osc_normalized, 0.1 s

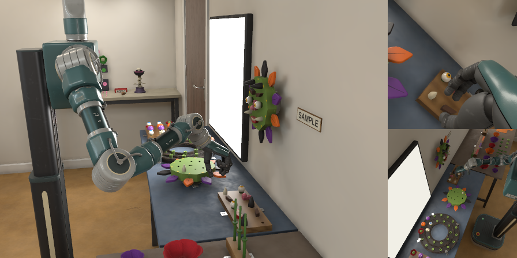R 503 -145 116, 1 0 -100, 98 18 1, 25, tips 15 26 125, 24 67 125, 6 67 125, -10 41 65, -22 39 59. Base. Camera 198 -1295 626, 18 94 -28, 98 -19 -1

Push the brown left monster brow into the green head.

[0.097, -0.142, -0.014, 0.001, 0.004, -0.085, 0.47, 0.000, 0.000, 0.000, 0.000, 0.000, 0.000, 0.000, 0.000, 0.000, 0.000, 0.000, 0.000, 0.000, 0.000, 0.000, 0.000, 0.000, 0.000]
